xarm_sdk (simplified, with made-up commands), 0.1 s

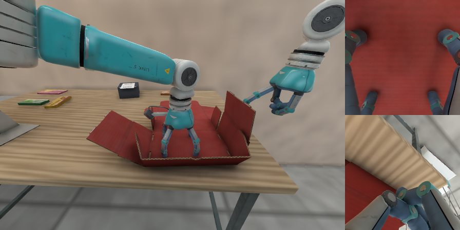R 478 -298 898, 2 12 -99, -99 11 0, 0, tips 0 25 79, -12 0 94, 0 -1 108, -96 0 108. L 486 -33 794, 0 0 -100, 70 71 0, 113, tips 0 63 123, 63 0 123, 0 -63 123, -64 0 123. Base. Head -2 28. Camera 166 -3 1066, 88 -3 -47, -3 -100 0
right.set_servo_cartesian([478.1, -298.1, 897.8, -179.8, 6.8, -96.5])
right.set_gripper_position(0)
right.move_thumb(0.0, 24.6, 78.9)
right.move_index(-12.5, 0.0, 93.6)
right.move_middle(0.0, -1.2, 107.7)
right.move_ring(-96.1, 0.0, 107.8)
left.set_servo_cartesian([485.8, -33.1, 794.0, 180.0, 0.1, 135.5])
left.set_gripper_position(762)
left.move_thumb(0.0, 63.1, 123.2)
left.move_index(63.2, 0.0, 123.0)
left.move_middle(0.0, -63.2, 122.6)
left.move_ring(-63.5, 0.0, 123.2)
base.move(0.0, 0.0, 0.0)
head.move(-1.8, 28.1)

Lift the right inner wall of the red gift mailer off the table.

right.set_servo_cartesian([478.7, -298.2, 918.5, -179.9, 6.8, -96.5])
right.set_gripper_position(77)
right.move_thumb(0.0, -18.4, 120.9)
right.move_index(20.5, 0.0, 120.6)
right.move_middle(0.0, 24.8, 122.7)
right.move_ring(-6.1, 0.0, 112.8)
left.set_servo_cartesian([485.3, -32.2, 782.5, 180.1, 0.2, 135.4])
left.set_gripper_position(761)
left.move_thumb(0.0, 62.8, 123.2)
left.move_index(50.2, 0.0, 125.2)
left.move_middle(0.0, -63.0, 122.9)
left.move_ring(-57.4, 0.0, 124.9)
base.move(-0.2, 0.0, 0.0)
